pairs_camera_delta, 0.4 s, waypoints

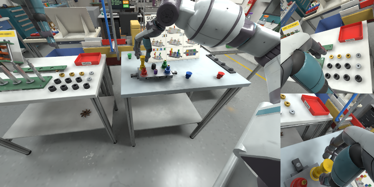R 15 -210 594, -1 71 71, -65 -54 53, 37, tips 21 28 153, 33 86 155, 8 86 154. L -333 -208 372, 0 71 71, 62 55 -55, 119, tips 22 14 152, 30 -130 154, 6 -130 154. Base. Camera 381, 0 -71 -71

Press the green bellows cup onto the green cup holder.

R: position x=+0 y=-3 z=-3 grip=+8 thumb thumb_x=+0 thumb_y=-3 thumb_z=+0 index index_x=+0 index_y=+5 index_z=+0 middle middle_x=+0 middle_y=+5 middle_z=+0 | L: position x=+0 y=+0 z=+0 | base forward=+0 left=+0 turn_left=+0.0
